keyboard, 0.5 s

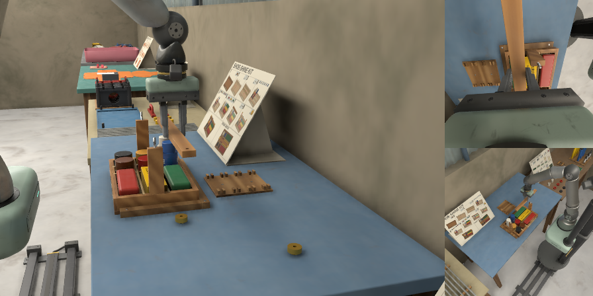R -110 258 1015, 0 100 0, -96 0 -28, 27. Base. Camera 441, 0 28 96, 100 0 0

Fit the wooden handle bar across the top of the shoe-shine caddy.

> a65 r36 w94 e1 x27
